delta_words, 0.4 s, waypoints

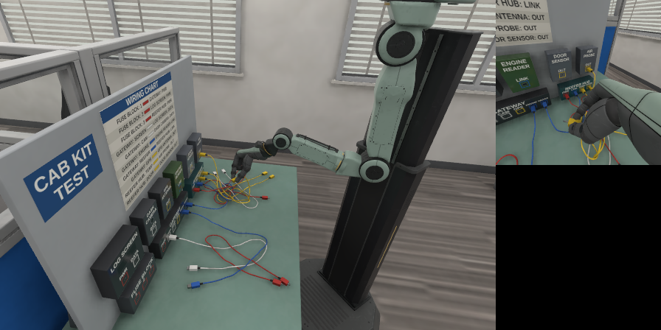R -26 641 930, -40 85 -35, -59 6 81, 2, tips 21 40 149, 22 68 150, 8 54 75, -13 52 67. Base. Camera 816, 2 53 85, 100 -4 0

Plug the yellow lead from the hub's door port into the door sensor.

R left 43 up 8 away 30 tipaway 1 cw 25 tipleft 2 close 2t505538483i507462480m500500500r500500500 B500500500
